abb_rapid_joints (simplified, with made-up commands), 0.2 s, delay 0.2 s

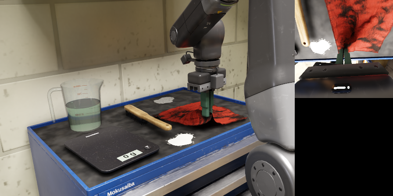R joints 7 19 100 0 60 -19, 432 -113 56, 0 0 -100, 20 -98 0, 3. Torso joints 458. Camera -206 386 343, 86 -42 -28, -45 -89 -6
MoveAbsJ [7.2,19.1,100.5,-0.3,60.3,-18.8], v10, fine, tool0;
g_MoveTo 3.2;
Set_torso [458.0];

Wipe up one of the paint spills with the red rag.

MoveAbsJ [0.2,13.6,107.4,0.0,59.3,-9.8], v200, fine, tool0;
g_MoveTo 5.7;
